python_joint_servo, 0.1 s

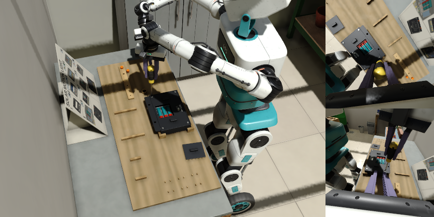R joints 77 68 -74 102 -49 72 -67, 426 -177 1048, -6 76 -64, 100 8 0, 20. L joints 122 -7 -116 69 -49 78 130, 457 -73 1065, 0 0 -100, 91 -41 0, 33. Torso joints 393. Base. Camera 665 1165 2312, -13 -63 -76, -98 20 0
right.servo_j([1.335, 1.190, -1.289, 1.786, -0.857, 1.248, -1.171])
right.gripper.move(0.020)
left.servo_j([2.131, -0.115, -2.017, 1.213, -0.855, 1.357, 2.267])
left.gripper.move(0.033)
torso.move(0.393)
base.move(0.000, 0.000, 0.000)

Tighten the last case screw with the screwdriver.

right.servo_j([1.335, 1.188, -1.289, 1.783, -0.857, 1.249, -1.171])
left.servo_j([2.124, -0.115, -2.021, 1.215, -0.858, 1.350, 2.267])
left.gripper.move(0.000)
